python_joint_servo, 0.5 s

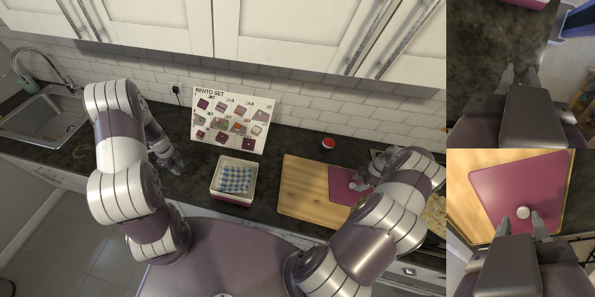R joints 34 65 13 54 0 48 -122, 504 -488 74, 1 0 -100, 100 -3 1, 46. L joints 30 12 46 100 21 30 -139, 339 301 142, 0 -21 -98, -100 0 0, 30. Torso joints 872. Base. Camera 14 17 828, 57 15 -81, 25 -97 0
right.servo_j([0.595, 1.133, 0.223, 0.944, 0.002, 0.830, -2.133])
right.gripper.move(0.046)
left.servo_j([0.523, 0.205, 0.794, 1.751, 0.374, 0.526, -2.431])
left.gripper.move(0.030)
torso.move(0.872)
base.move(0.000, 0.000, 0.000)

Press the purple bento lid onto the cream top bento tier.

right.servo_j([0.589, 1.268, 0.191, 0.835, -0.006, 0.841, -2.113])
left.servo_j([0.524, 0.204, 0.795, 1.752, 0.375, 0.525, -2.433])
